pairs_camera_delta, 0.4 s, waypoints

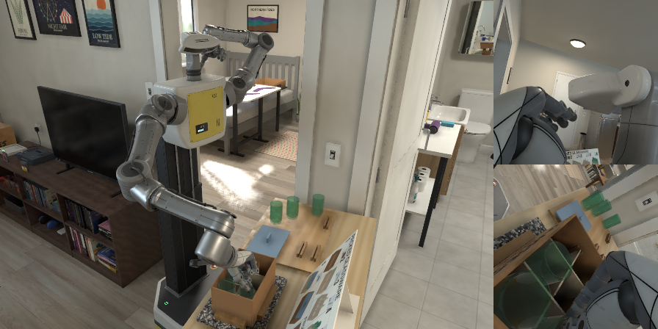R 6 373 1079, 36 91 23, 37 -36 86, 0, tips 17 40 135, 18 57 136, 7 48 68, -11 47 60. L -173 -463 1561, -22 79 -57, -75 24 61, 104, tips 9 10 133, 25 -112 135, 6 -113 135, -11 -113 131. Camera 904, 0 -91 -41

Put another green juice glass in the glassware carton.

R: position x=+0 y=+0 z=+0 grip=+10 thumb thumb_x=-1 thumb_y=-8 thumb_z=-1 index index_x=-2 index_y=+16 index_z=-1 middle middle_x=+0 middle_y=-1 middle_z=+7 ring ring_x=+0 ring_y=-3 ring_z=+6 | L: position x=+0 y=+0 z=+0 thumb thumb_x=+0 thumb_y=+0 thumb_z=+0 middle middle_x=+0 middle_y=+0 middle_z=+0
